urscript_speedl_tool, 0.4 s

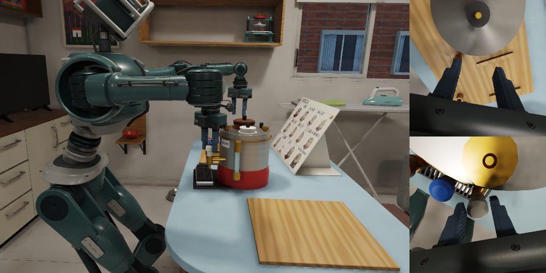R 23 285 1014, 1 100 0, 72 0 -69, 34. L 172 237 1477, 0 100 -1, 80 0 -60, 45. Base. Camera 428, 0 24 97, 100 -2 0

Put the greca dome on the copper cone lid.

speedl(in_tool([-0.092, 0.091, -0.088, 0.00, -0.01, 0.36]), a=5) # right
rq_move(176) # right
speedl(in_tool([0.139, -0.031, 0.047, 0.00, 0.00, 0.00]), a=5) # left
rq_move(140) # left
set_base([0.000, 0.000, 0.000])
